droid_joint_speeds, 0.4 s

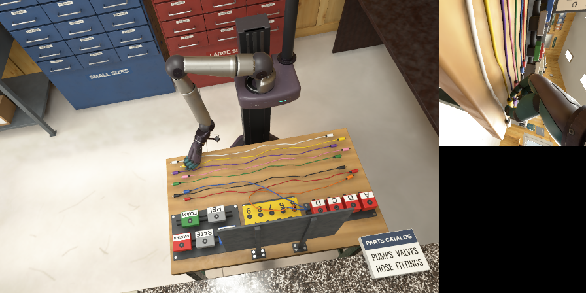R joints 91 78 14 112 -35 -58 -83, 260 -420 13, 6 -77 -64, 100 7 0, 12, tips 15 28 124, 15 65 125, 7 44 75, -10 41 66, -22 39 59. Torso joints 856. Base. Camera 1012 -174 1408, -51 -4 -86, 12 99 -12

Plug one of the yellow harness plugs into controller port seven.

[0.00, 0.00, 0.00, 0.00, 0.00, 0.00, 0.00, 0.96, 0.000, 0.005, 0.000, 0.003, -0.010, 0.000, 0.000, 0.000, 0.000, 0.000, 0.000, 0.000, 0.000, 0.000, 0.000, 0.000, 0.000, 0.000, 0.000]
